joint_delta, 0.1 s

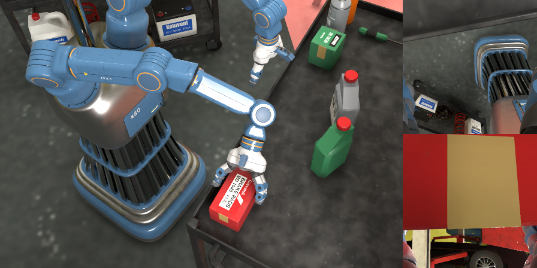R joints -27 84 -26 39 -44 79 26, 656 -112 909, 19 -76 -62, 98 19 7, 109, tips 0 -67 116, 15 64 118, -14 67 117. L joints -1 31 -9 94 -19 55 95, 501 257 968, 0 0 -100, 0 -100 0, 115, tips 0 72 116, 15 -71 117, -15 -71 117. Torso joints 150. Camera 1012 -610 2155, -37 39 -84, 79 60 -7

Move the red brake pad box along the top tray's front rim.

R499496500499500504495504t500497500i500505499m499501501 L499496501505499488500500
